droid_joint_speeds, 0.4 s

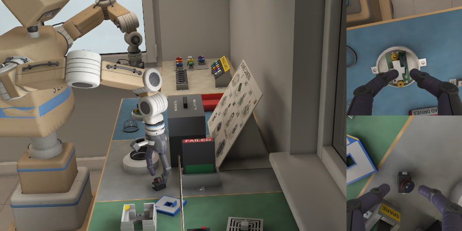R joints 111 31 -127 83 -64 19 15, 460 -319 808, 0 0 -100, -60 80 0, 47, tips 0 -32 146, 0 31 147. L joints 125 52 -121 124 -75 13 63, 334 338 868, 0 0 -100, 9 100 0, 17, tips 0 17 146, 0 -17 147. Torso joints 410. Base. Camera 594 -1646 1526, -5 93 -36, 100 3 -6

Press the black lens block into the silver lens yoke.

[-0.19, 0.01, 0.08, -0.08, 0.03, -0.13, -0.05, 0.63, 0.000, 0.000, 0.000, 0.000, 0.000, 0.000, 0.00, 0.00, 0.00, 0.00, 0.00, 0.00, 0.00, 0.86, 0.000, 0.000, 0.000, 0.000, 0.000, 0.000, 0.000, 0.000, 0.000, 0.000]
